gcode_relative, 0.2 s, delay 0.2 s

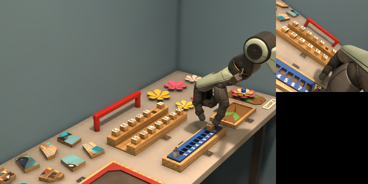R 505 101 67, 0 0 -100, 98 18 0, 12, tips 19 34 148, 21 79 150, 8 52 85, -13 48 78. Camera -258 982 670, 71 -57 -41, -63 -77 0

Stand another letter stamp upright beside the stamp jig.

G91 G1 X13.6 Y37.1 Z1.5 A0.0 B0.0 C0.0 S12.5
M100 (middle) -1.0 -0.3 2.4
